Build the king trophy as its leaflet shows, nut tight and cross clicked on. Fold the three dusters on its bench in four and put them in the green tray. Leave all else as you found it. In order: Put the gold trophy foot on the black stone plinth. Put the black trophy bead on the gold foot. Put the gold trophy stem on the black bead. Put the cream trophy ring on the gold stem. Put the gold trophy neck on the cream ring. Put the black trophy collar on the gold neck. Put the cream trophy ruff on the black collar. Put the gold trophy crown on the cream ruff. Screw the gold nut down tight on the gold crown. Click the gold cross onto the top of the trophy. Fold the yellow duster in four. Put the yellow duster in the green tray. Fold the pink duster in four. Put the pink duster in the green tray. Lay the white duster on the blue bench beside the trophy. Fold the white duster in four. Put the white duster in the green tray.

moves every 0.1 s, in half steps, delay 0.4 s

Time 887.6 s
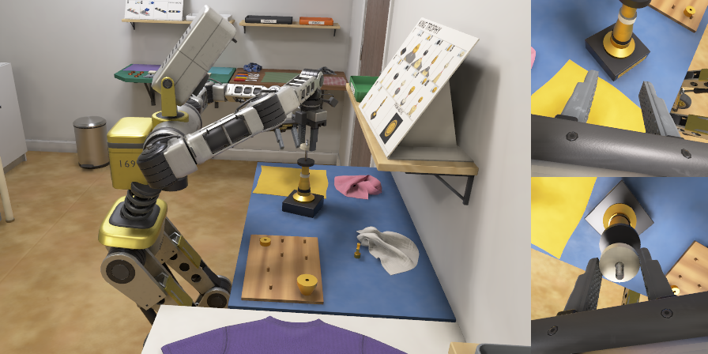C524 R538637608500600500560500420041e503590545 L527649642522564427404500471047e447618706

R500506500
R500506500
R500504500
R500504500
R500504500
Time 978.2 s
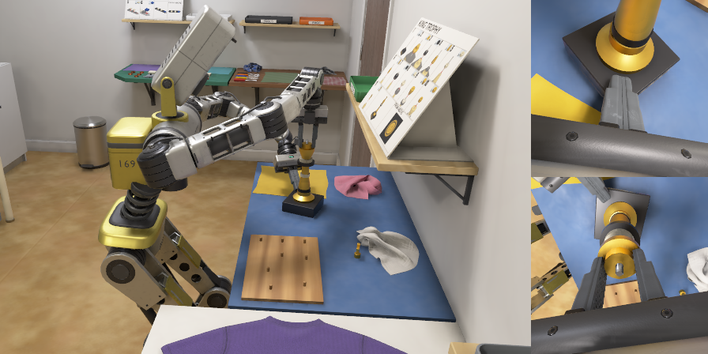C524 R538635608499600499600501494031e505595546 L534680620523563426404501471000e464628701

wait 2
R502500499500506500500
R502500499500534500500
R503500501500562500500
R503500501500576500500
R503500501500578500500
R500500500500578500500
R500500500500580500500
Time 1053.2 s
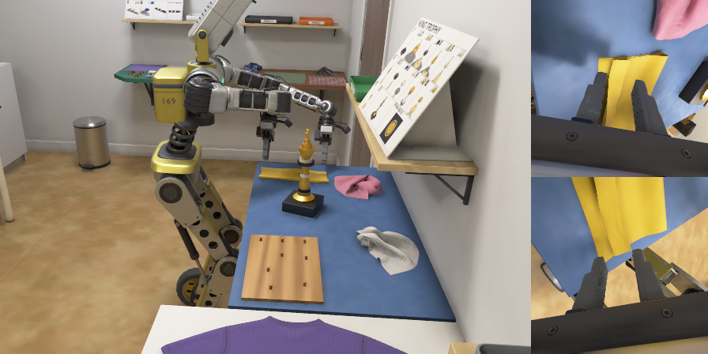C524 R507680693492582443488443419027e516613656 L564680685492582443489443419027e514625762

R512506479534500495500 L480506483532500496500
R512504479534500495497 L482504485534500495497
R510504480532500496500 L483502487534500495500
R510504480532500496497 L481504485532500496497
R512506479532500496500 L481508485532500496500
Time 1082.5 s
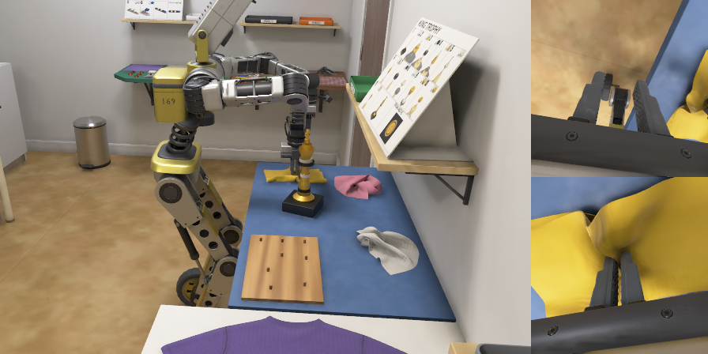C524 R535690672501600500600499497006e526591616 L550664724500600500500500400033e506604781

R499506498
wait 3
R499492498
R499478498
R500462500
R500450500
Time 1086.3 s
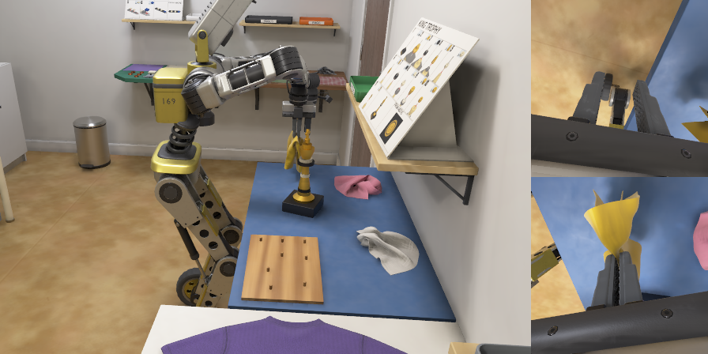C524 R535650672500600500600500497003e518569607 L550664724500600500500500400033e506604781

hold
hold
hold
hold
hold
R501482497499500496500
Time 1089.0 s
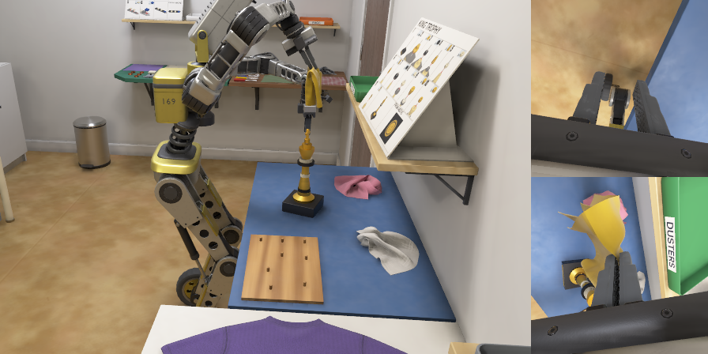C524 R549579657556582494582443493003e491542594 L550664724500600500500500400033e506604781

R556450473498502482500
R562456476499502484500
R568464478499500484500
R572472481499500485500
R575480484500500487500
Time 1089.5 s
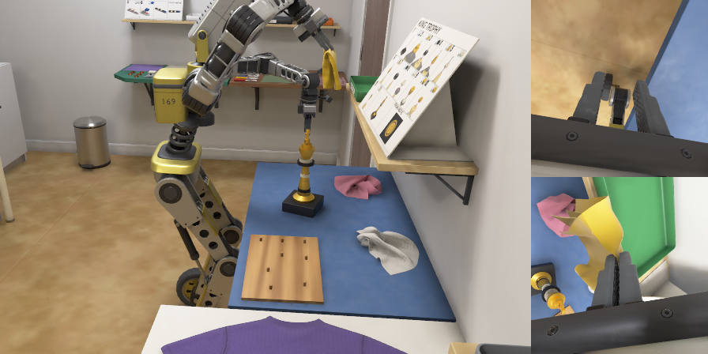C524 R561564650569572493572431493003e489542593 L550664724500600500500500400033e506604781

R576486488499500490500
R577494490499500492500
R577498490499500492500e528512527
R577500492499500492500e529512531
R575500492499500492500
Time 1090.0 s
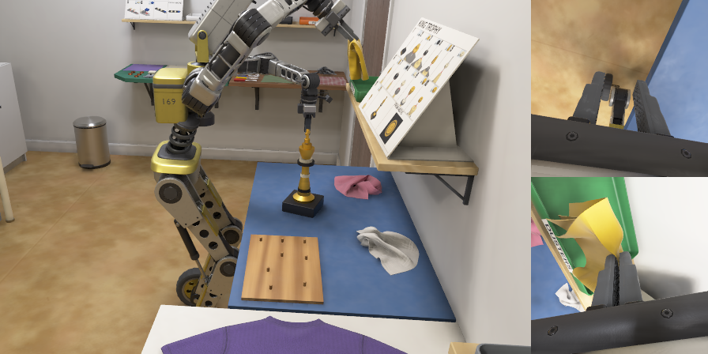C524 R583557644577563492563423493003e495545596 L550664724500600500500500400033e506604781

R569500492
R559500493498500494500
R546498498
R533500498501500496500
R518500498
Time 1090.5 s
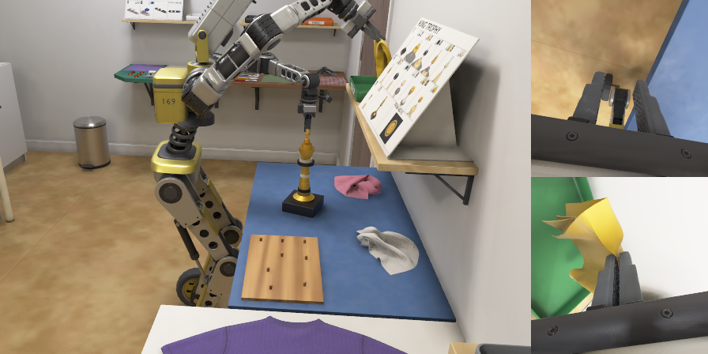C524 R603557642580559491559420494003e504549605 L550664724500600500500500400033e506604781

hold
hold
hold
hold
hold
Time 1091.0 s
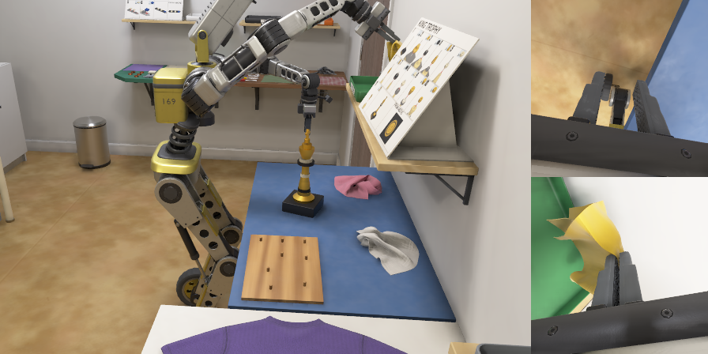C524 R609557641581557491557418494003e508552610 L550664724500600500500500400033e506604781

hold
hold
hold
hold
hold
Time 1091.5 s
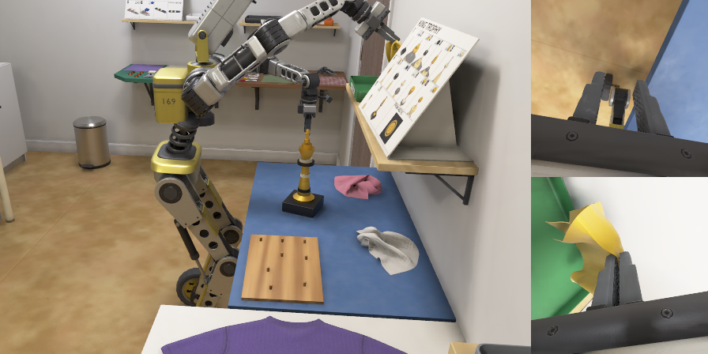C524 R609557642581557491557418494003e508552610 L550664724500600500500500400033e506604781

hold
hold
hold
hold
hold
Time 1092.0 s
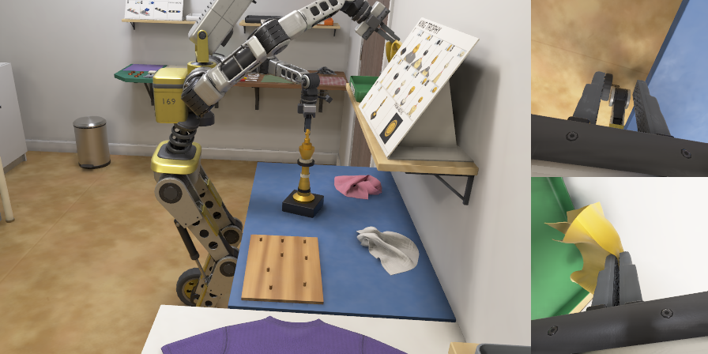C524 R609557641581557491557418494003e508552610 L550664724500600500500500400033e506604781

R504510501501500502500
R508522504499500504500
R508534506500500506500
R504540505501500508500
R487538504501500508500
R470534505501500508500
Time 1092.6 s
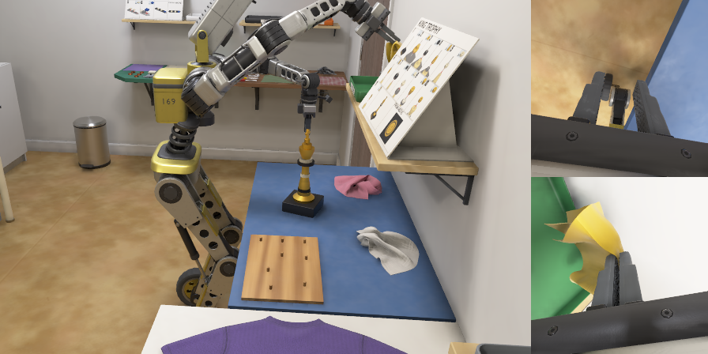C524 R610559642580559491558419494003e509553610 L550664724500600500500500400033e506604781

R461528504501500510500
R461528504501500510500
R463530504501500510500
R465534503502500512500
R470538504502500512500
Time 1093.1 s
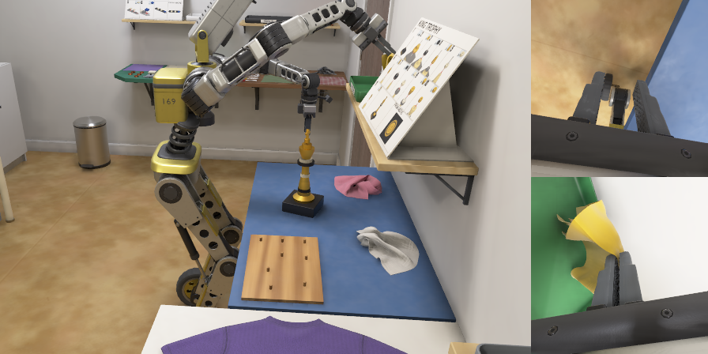C524 R604570643575566492565425493003e508554606 L550664724500600500500500400033e506604781

R472540503502500512500
R476544504501500515500
R482546502502500518500
R488548502502500520500
R492546501502500518500
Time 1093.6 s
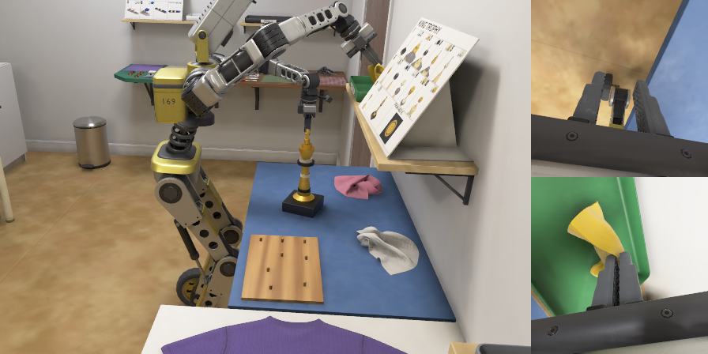C524 R595580644568573493573432492003e506554600 L550664724500600500500500400033e506604781

R496542501501500516500
R503536501503500516500
R506528500502500512500
R504522499501500508500
R502512499
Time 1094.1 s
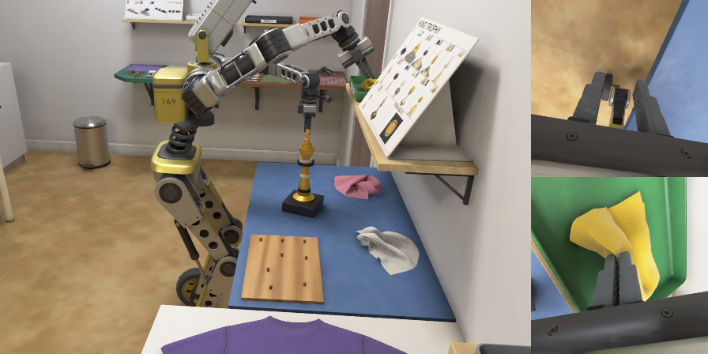C524 R593591644556583494582444491003e509558600 L550664724500600500500500400033e506604781

Re499496504
hold
hold
hold
R504488499501500496500
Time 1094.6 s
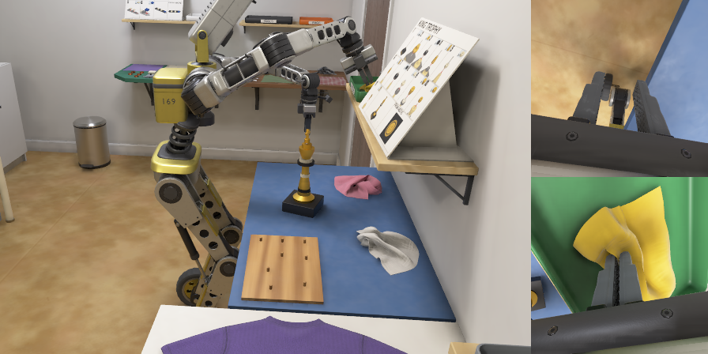C524 R593596644550586494586450491003e511560602 L550664724500600500500500400033e506604781

R508472499499500490500
R512454498499500484500
R516444499498500480500
R516440499497500478500
R518440498497500478500
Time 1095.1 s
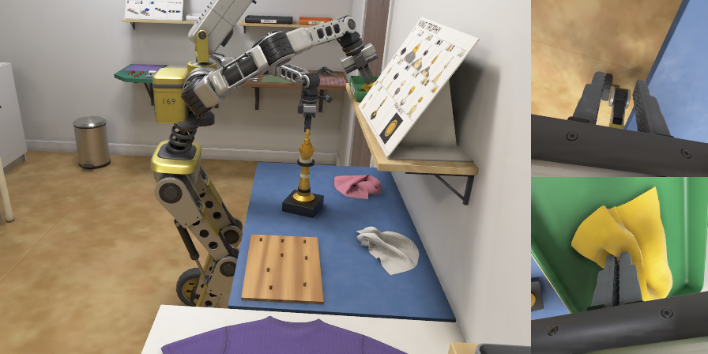C524 R594593644553585494584447491003e511559602 L550664724500600500500500400033e506604781

R520440498497500478500
R522444497498500480500
R528444497498500480500
R533448498498500480500
R541458497498500482500
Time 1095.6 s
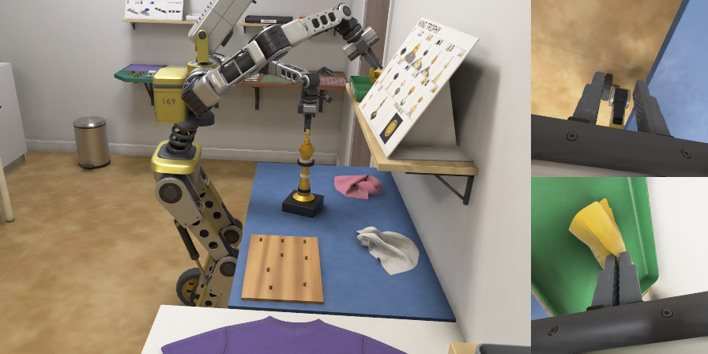C524 R599577644569572492572431492003e508554603 L550664724500600500500500400033e506604781

R549472495498500482500
R551488494499500484500
R544498494498500488500
R535504497499500492500
R525504498500500494500
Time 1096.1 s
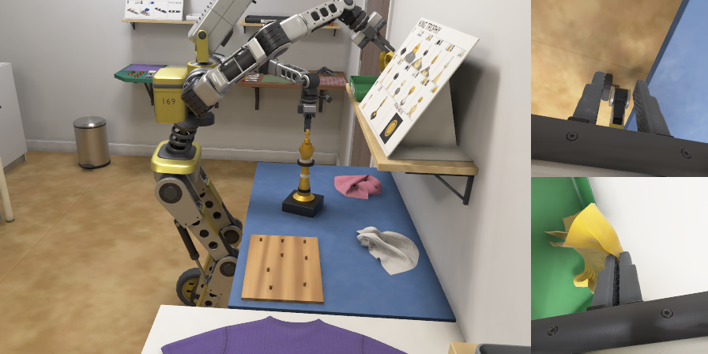C524 R609565643580559491559419494003e509554608 L550664724500600500500500400033e506604781

R512502498
R504500499499500498500
R500500500
hold
hold
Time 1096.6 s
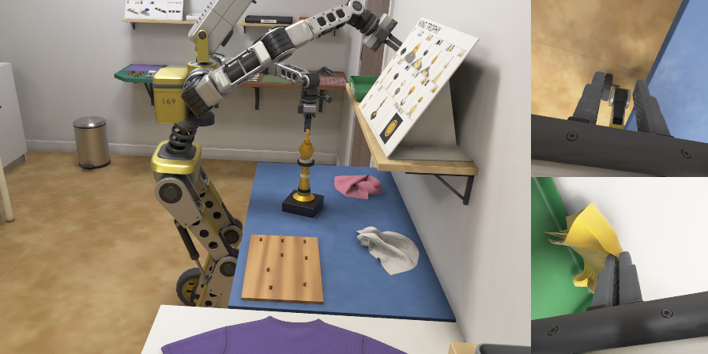C524 R618565642584553491553415494003e512558612 L550664724500600500500500400033e506604781

hold
hold
hold
hold
hold
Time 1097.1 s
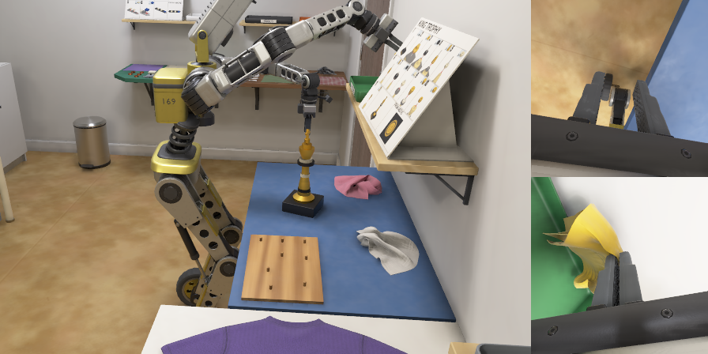C524 R618565642584553491553415494003e512558611 L550664724500600500500500400033e506604781

hold
R502510499
R502520499
R494528500
R484530503501500502500
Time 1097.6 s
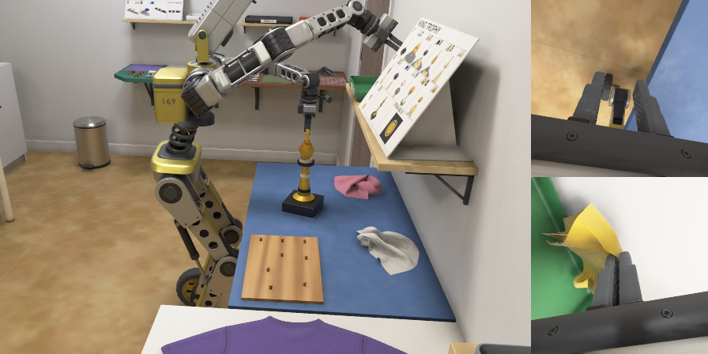C524 R617565642584553491553415494003e512558611 L550664724500600500500500400033e506604781

R472520505501500504500e484486478
R463512504499500504500
R459510505500500506500
R461514504501500508500
R461514504501500508500
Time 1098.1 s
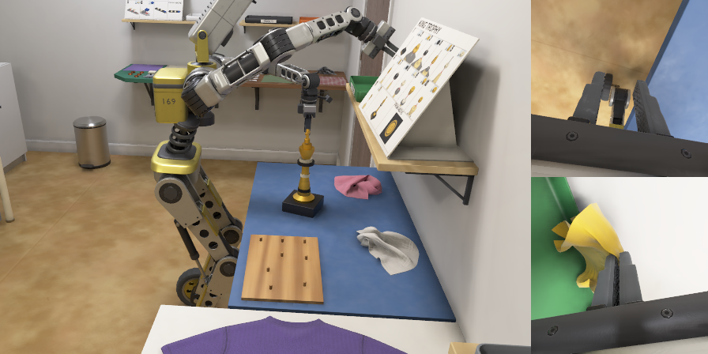C524 R613572642583554491554416494003e511557607 L550664724500600500500500400033e506604781

R459514505502500508500
R461518504501500510500
R463522504502500512500
R465526503502500512500
R465528503501500515500
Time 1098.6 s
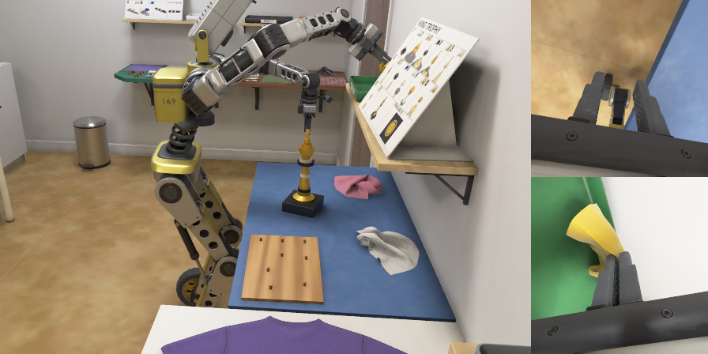C524 R603575643580559491559420493003e506553601 L550664724500600500500500400033e506604781

R468530504502500518500
R470534504502500520500
R476536504503500522500
R480532502503500522500
R486524502502500518500
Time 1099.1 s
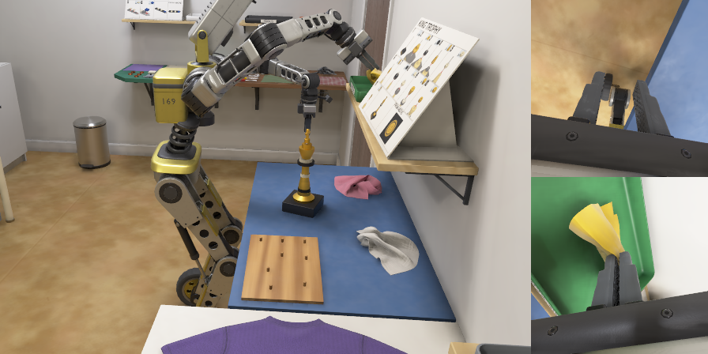C524 R594582644572569492569428492003e505553597 L550664724500600500500500400033e506604781

R490518501501500515500
R494510502501500508500
hold
hold
hold
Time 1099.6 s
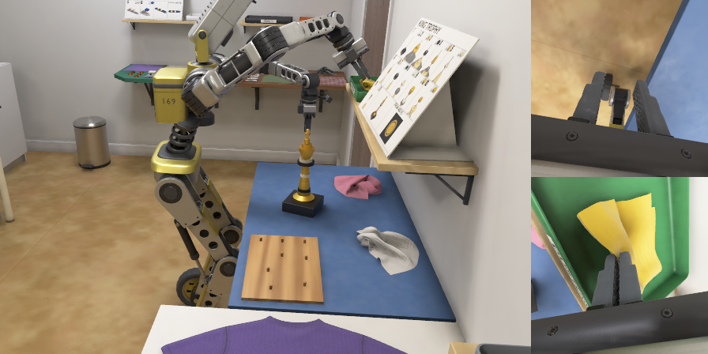C524 R589590645558581493581442491003e507555598 L550664724500600500500500400033e506604781

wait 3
R501486497499500498500
R505470496499500496500
R505454496500500494500
R508446498499500492500
R508442498499500490500
R507440496499500490500e485480511
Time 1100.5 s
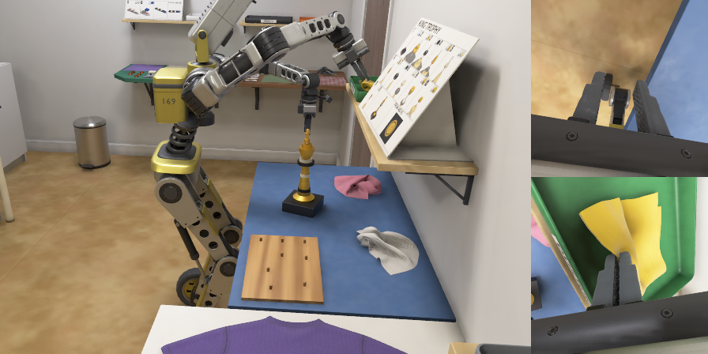C524 R589588645558581493581442491003e506555598 L550664724500600500500500400033e506604781

R503440495499500490500
R498440494498500488500
R492442494498500488500
R483444493498500488500
R474450492498500488500
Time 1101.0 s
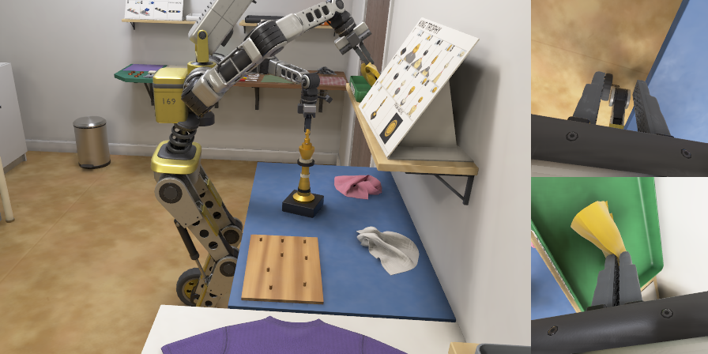C524 R591573644565576493576435492003e503550601 L550664724500600500500500400033e506604781

R465458490499500490500
R456472489499500492500
R448488489500500494500
R444498489500500494500
R444504489
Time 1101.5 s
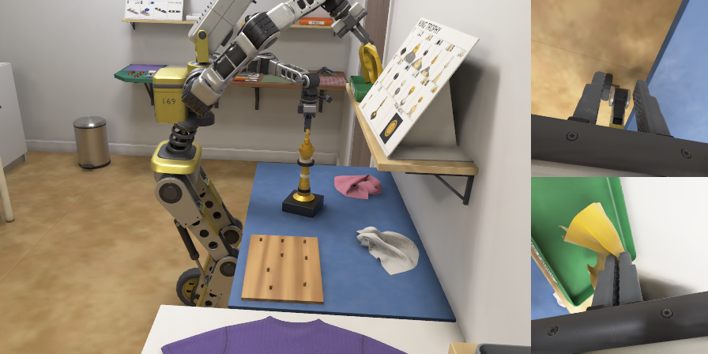C524 R585557641573568492567426493003e497546598 L550664724500600500500500400033e506604781

R444506491499500496500
R445508493499500496500e463496470
R447516492e465498469
R455526491499500498500
R472540492
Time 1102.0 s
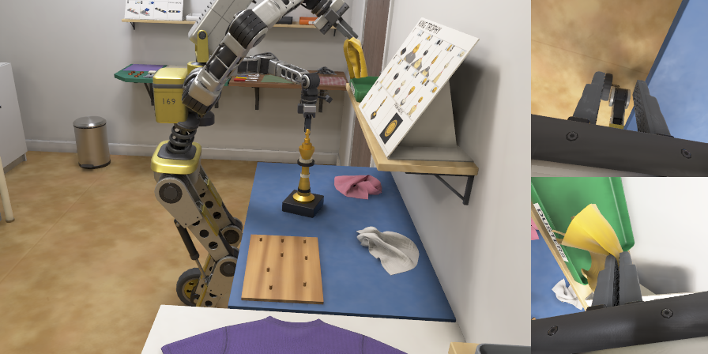C524 R570556639577563492563423493003e488544587 L550664724500600500500500400033e506604781

R490550495
R510554497500500500500
R525550498
R539536496
R549524495
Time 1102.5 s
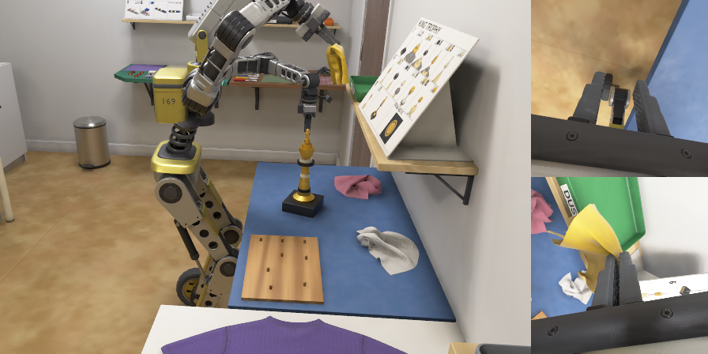C524 R560565637578562491561421494003e483546580 L550664724500600500500500400033e506604781

R555516495e523506513
R557510494
R557508494500500500500
R555510495
R555512495501500502500
